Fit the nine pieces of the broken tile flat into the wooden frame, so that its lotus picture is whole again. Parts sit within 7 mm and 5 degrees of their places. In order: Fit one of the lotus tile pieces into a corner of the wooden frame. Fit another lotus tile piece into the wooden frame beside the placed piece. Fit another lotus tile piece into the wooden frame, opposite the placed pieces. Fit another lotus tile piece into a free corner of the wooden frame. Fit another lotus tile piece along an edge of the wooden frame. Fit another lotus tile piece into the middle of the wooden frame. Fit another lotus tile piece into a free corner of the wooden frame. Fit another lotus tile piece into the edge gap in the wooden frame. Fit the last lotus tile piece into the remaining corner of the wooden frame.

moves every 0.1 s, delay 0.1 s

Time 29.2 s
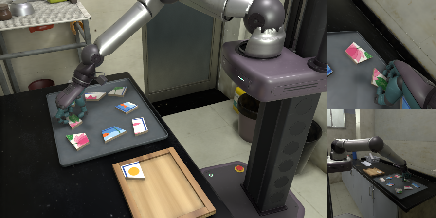C534 R422655461499600500423500436021t517522606i517571607m506544570r490540562l479540556e505560525

Rt500505499m500500497r500501497l500501498
Ri501495499m500500497l500500498
hold
Rt501507498i501494498m500501498r500501498l500501498
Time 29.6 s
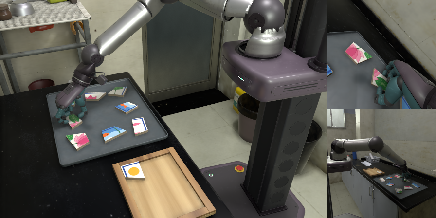C534 R422654461499600500423500436021t517522606i517571607m506544565r490541558l479541552e505560525

hold
Rm500501498
Rr499501499l500501499
R501499500
R501496500
R501491500
R501484499
R502477498
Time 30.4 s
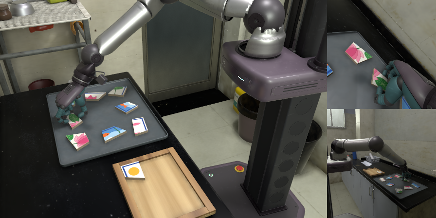C534 R422653461500600500423500436021t517522606i517571607m506545563r490542557l478542551e505558525

R507474494e505482502
R514473489500501500500
R526477478499502501500
R535482469499504502500
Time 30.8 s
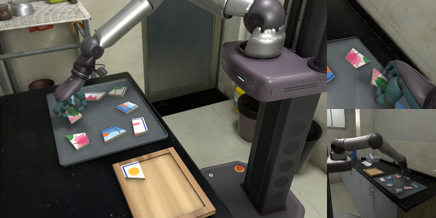C534 R424645459499600500423499437021t517522606i517571607m506545563r490542557l478542551e507550524

R535489469
R528494476
R520498483500502500500e496466467
R518503485e494464453
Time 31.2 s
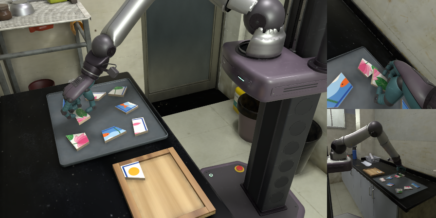C534 R434642450497600499421498439021t517522606i517571607m506545563r490542557l478542551e506533513

R518503486e493454425
R517499487499501500500e496453414
R515495487499502501500e501463424
R514494489e504476443
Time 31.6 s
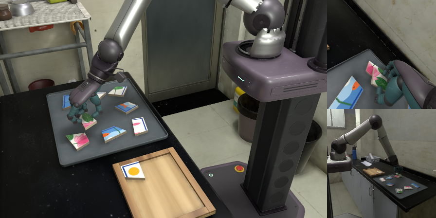C534 R440643445498600499420498440021t517522606i517571607m506545563r490542557l478542551e504518489

R515497488500502501500e504485453
R527499477500503501500e508484439
R541500464499504502500
R554500452499506503500
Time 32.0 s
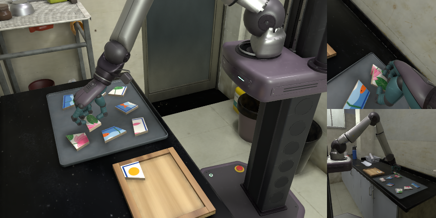C534 R446642439497600498418496442021t517522606i517571607m506545563r490542557l478542551e507512469

R561500447499507503500
R565502444499507503500
R566503443499507503500
R566506444499507503500
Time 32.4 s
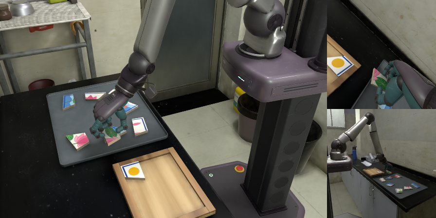C534 R465643421494600497415493448021t517522606i517571607m506545563r490542557l478542551e518509440

R564507445499507503500
R557508451499506502500
R548508460499505502500t499507498m500500499r500501499
R534506472
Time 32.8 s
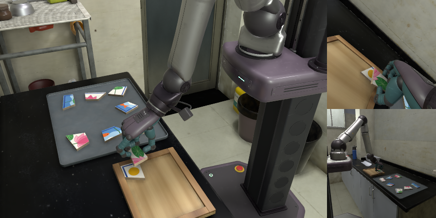C534 R485645403490599496411490455021t517522606i517571607m506545563r490542557l478542551e533511419

R521505483
R511503492
hold
hold
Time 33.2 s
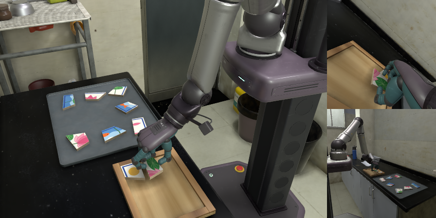C534 R492647397489599496411489457021t516522607i517571607m506545563r490543556l478542551e538513414

hold
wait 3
R500499502
hold
hold
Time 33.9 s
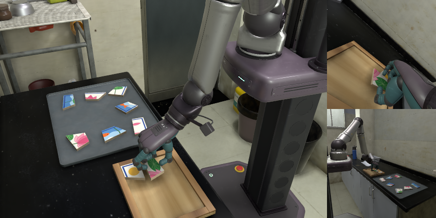C534 R492647397489599496411489457021t516522607i517571607m506545563r490543556l478542551e538513414

hold
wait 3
R500503501499501501500
R499507502498502501500
R500509502
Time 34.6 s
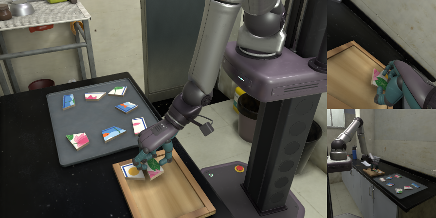C534 R492648397489599495410488458021t516522607i517571607m506545563r490543556l478542551e538514414

R500509502
R500507501
R500506501
R500505502
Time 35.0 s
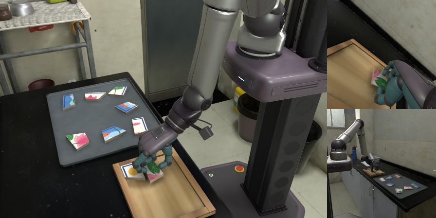C534 R492651398488599495410487458021t516522607i517571607m506545563r490543556l478542551e536517412

R499503502t500505499i501495499
Rt500502500i500498500
R500500502t500499500i500501500
Rt500496500i500503500
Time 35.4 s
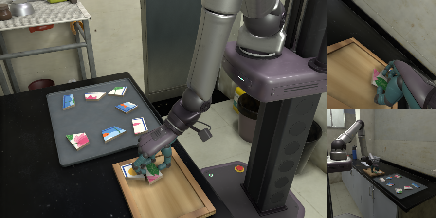C534 R491652398488599494410487458021t516522607i517571608m506545563r490543556l478542551e535517412

Ri500504500
Rm500499505r500500503l500500502
Rm500498507r500499504l501498505
Rm500499508r500496505l501497505
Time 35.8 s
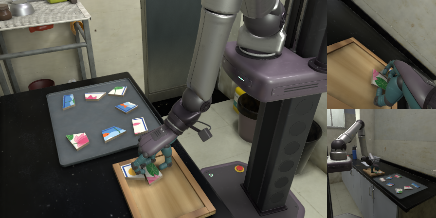C534 R492652398488599494410487458026t516518607i517575608m506543568r490542559l478541554e535517412

Ri499500500m500500506r500498505l501498505
R500498501m500500505r500501504l500500503
R500496501m500500503r500501503l500500502
Rr500500502l500500502
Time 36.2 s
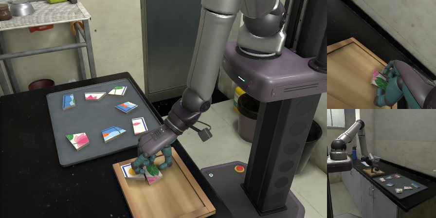C534 R491651398488599495410487458026t516518607i516575608m506543574r490541564l478540558e535517412

hold
Rr500499501
Rr500499501
hold
Rr500500501
R501496501
R501491501
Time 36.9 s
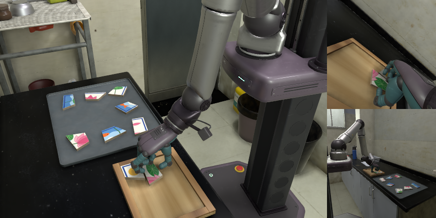C534 R491651398488599495410487458026t516518607i516575608m506543574r490540566l478540559e535517413

R501483501t499493507i499510511
R501474501499500500500t499490511e515478512
R500467503498501501500
R499463508496501503500i500503502
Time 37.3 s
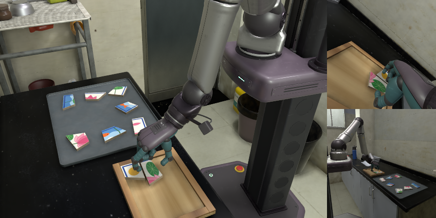C534 R492644398488599494410487459039t515510616i515585618m506543574r490540566l478540559e539510416

R497466516495503506500t499498502
R493472527493504508500t500499500
R489481540493507509500
R485490554492509509500
